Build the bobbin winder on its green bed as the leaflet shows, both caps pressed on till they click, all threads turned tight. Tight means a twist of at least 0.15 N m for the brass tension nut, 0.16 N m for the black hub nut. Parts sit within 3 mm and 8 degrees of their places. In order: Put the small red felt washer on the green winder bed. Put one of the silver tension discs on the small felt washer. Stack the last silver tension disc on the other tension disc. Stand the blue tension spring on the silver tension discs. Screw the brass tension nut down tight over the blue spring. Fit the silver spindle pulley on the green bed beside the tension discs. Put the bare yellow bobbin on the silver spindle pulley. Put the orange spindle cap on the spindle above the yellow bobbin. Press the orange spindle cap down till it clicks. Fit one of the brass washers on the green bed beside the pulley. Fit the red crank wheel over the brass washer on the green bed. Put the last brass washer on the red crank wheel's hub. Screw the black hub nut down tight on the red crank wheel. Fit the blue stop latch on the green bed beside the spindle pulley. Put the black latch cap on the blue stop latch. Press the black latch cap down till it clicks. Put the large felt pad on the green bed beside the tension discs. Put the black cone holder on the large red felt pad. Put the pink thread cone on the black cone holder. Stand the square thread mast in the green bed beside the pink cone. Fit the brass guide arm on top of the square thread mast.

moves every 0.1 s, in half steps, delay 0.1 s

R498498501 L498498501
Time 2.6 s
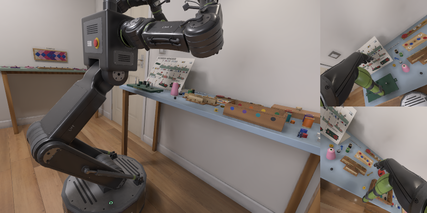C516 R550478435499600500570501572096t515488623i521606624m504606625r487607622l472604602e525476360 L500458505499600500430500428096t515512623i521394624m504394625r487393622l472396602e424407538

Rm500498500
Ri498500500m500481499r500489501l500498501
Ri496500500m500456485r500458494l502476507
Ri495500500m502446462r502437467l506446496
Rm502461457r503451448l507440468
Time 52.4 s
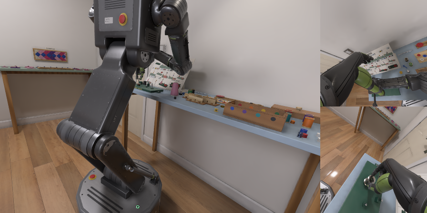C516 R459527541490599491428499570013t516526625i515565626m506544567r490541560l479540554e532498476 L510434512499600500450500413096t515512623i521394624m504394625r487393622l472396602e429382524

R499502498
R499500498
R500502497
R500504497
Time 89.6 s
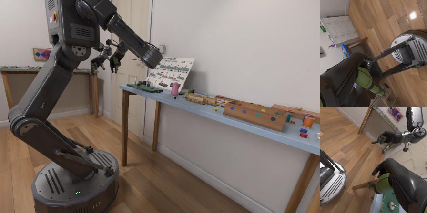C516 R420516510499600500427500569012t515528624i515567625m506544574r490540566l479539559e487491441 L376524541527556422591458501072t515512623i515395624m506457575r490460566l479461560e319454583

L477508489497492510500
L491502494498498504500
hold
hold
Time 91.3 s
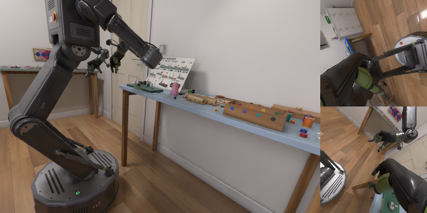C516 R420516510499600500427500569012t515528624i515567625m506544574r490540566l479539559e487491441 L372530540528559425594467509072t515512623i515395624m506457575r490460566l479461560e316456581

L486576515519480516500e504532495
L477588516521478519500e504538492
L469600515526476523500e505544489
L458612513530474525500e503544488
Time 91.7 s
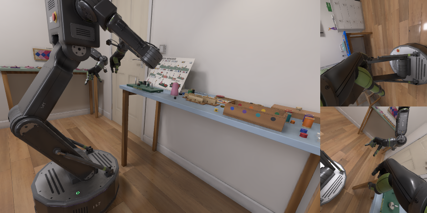C516 R420516510499600500427500569012t515528624i515567625m506544574r490540566l479539559e487491441 L368548544529573438596478519072t515512623i515395624m506457575r490460566l479461560e317463580

L445618510530474525500e500550483
L432620505532474527500e495554476
L420618499534474527500e492556471
L407614491535478524500e487554468
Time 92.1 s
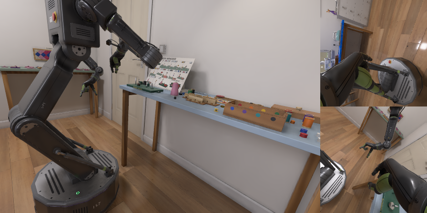C516 R420516510499600500427500569012t515528624i515567625m506544574r490540566l479539559e487491441 L355576547523590462593491535072t515512623i515395624m506457575r490460566l479461560e317475576

L398608482532480524500e483554463
L392596474532482524500e479552458
L390584468530486520500e477548455
L389572462527488517500e476542453
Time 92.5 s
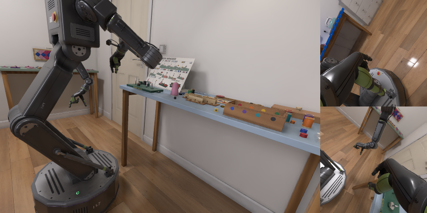C516 R420516510499600499427500569012t515528624i515567625m506544574r490540566l479539559e487491441 L335597545511598484589498546072t515512623i515395624m506457575r490460566l479461560e314487568

L391560458523490515500e474536454
L397546456519492513500e476530456
L405534458517494513500e478524459
L419524460514496509500e479520464
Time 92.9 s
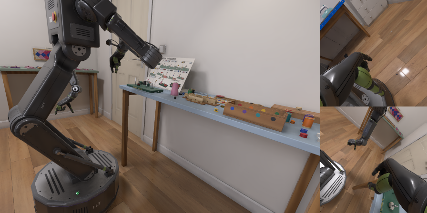C516 R420516510499600500427500569012t515528624i515567625m506544574r490540566l479539559e487491441 L308612536498600504585499553072t515512623i515395624m506457575r490460566l479461560e309495558

L435518465510498507500e482514469
L448510473507498507500
L466506480505498504500
L482502489
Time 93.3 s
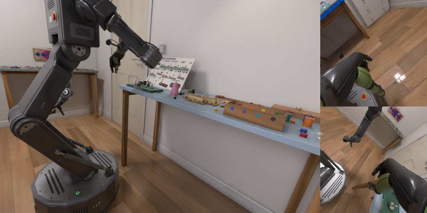C516 R420516510499600500427500569012t515528624i515567625m506544574r490540566l479539559e487491441 L294616529493599511584500555072t515512623i515395624m506457575r490460566l479461560e305499551

L492498496
hold
hold
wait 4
L502498499
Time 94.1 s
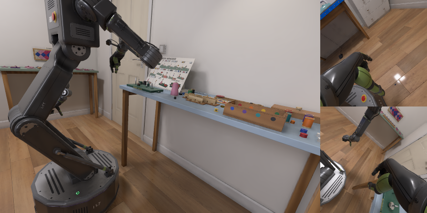C516 R420516510499600500427500569012t515528624i515567625m506544574r490540566l479539559e487491441 L293617528493599511584500555072t515512623i515395624m506457575r490460566l479461560e305499550

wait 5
R500502497 L500500500
R500506497e500508500 L500506500e499508498
R502514499e501516502 L502512499e497516500
R502520499e501522502 L500518497e498522501
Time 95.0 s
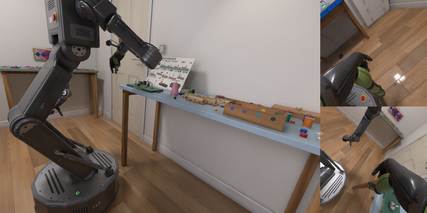C516 R420518510500600500427500569012t515528624i515567625m506544574r490540566l479539559e486492441 L293618528493599511584500555072t515512623i515395624m506457575r490460566l479461560e305500550

R500524497e501528502 L499524498e498526501
R500530497e500534500 L500532500e500534500
R502538499e500538500 L500538500e500540500
R502544499e499542498 L502542499e502544499
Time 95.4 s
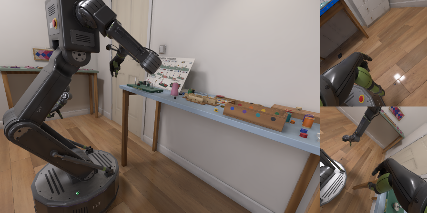C516 R420524510499600500427500569012t515528624i515567625m506544574r490540566l479539559e487498441 L293625528493599511584500555072t515512623i515395624m506457575r490460566l479461560e304506550

R502548499e498544497 L502548499e505548496
R502548499e498544497 L502548499e505548496
R502544499e499544498 L500542500e502544499
R502540499e500542500 L502538499e498540501
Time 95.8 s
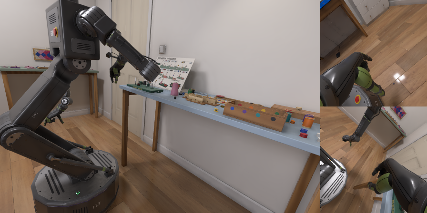C516 R420534510499600500427500569012t515528624i515567625m506544574r490540566l479539559e486507440 L293634528493599511584500555072t515512623i515395624m506457575r490460566l479461560e305516549

R502540499e500542500 L502540499e500542500
R502540499e500542500 L500540500e500542500
R502542499e500542500 L500540500e500542500
R500542500e500542500 L502540499e500542500
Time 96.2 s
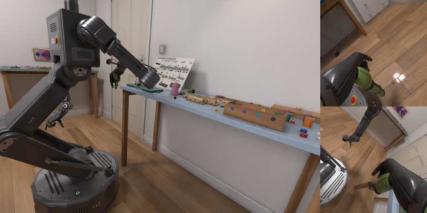C516 R420543510499600500427500569012t515528624i515567625m506544574r490540566l479539559e486517440 L293644528493599511584500555072t515512623i515395624m506457575r490460566l479461560e305525549

R500538500e501540502 L502538499e500540500
R502536499e501538502 L500536500e498538501
R503538500e500540500 L500538500e500540500
R503540500e500540500 L502538499e500540500
